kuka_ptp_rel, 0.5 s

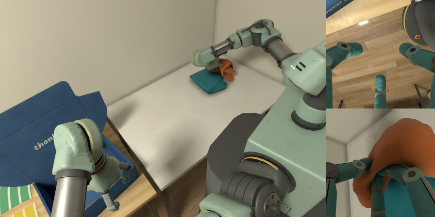R joints 100 44 -116 96 112 -143 -3, 535 -461 128, 8 -82 -56, -29 52 -80, 4, tips 0 -21 144, 2 -1 143, -7 -2 144. L joints 145 76 -120 120 -115 132 -94, 331 399 250, 0 0 -100, 0 -100 0, 59, tips 0 38 147, 33 -19 147, -33 -19 147. Torso joints 276. Base. Camera 30 429 785, 54 -46 -71, -73 -68 -11

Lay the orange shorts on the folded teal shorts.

R: PTP_REL {A1 -1.81, A2 -2.47, A3 -0.17, A4 -2.74, A5 -0.31, A6 1.33, A7 1.57}
R: GRIP(30.3)
L: GRIP(59.8)
